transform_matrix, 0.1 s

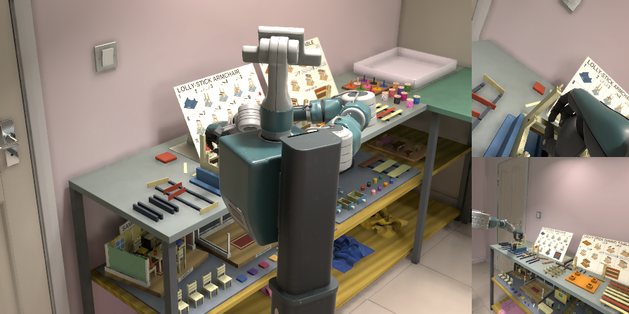R 622 -116 108, 26 5 -96, 93 24 27, 0, tips 17 35 106, 19 55 108, 7 44 65, -10 42 58, -22 41 52. Base. Camera -1165 732 1037, 80 -42 -43, -46 -89 1
matrix: -0.248 0.932 0.263 0.622 0.969 0.242 0.055 -0.116 -0.013 0.269 -0.963 0.108; gripper: 0.000; thumb: 0.017 0.035 0.106; index: 0.019 0.055 0.108; middle: 0.007 0.044 0.065; ring: -0.010 0.042 0.058; little: -0.022 0.041 0.052
base: 0.000 0.000 0.000

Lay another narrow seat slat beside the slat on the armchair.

matrix: -0.249 0.932 0.263 0.623 0.969 0.243 0.055 -0.115 -0.013 0.269 -0.963 0.093; thumb: 0.019 0.038 0.104; index: 0.019 0.051 0.106; ring: -0.011 0.042 0.058; little: -0.021 0.041 0.052
